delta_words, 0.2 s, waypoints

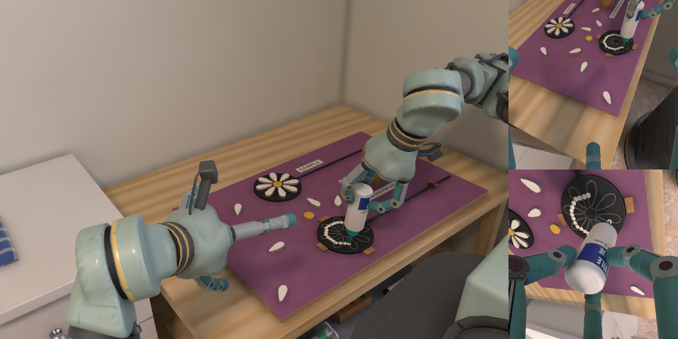R 185 490 698, -28 92 26, -24 20 -95, 33, tips 0 -27 146, 20 10 145, -22 12 146. L -40 414 513, 41 48 77, 89 -39 -24, 142, tips 0 82 147, 71 -41 147, -71 -41 147. Base. Camera 1430, -2 52 85, 100 3 0

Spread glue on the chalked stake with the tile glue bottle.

R right 7 up 5 away 4 tipaway 0 close 15t500508497i499499500m509490495 L left 1 tipaway 0 B500500500
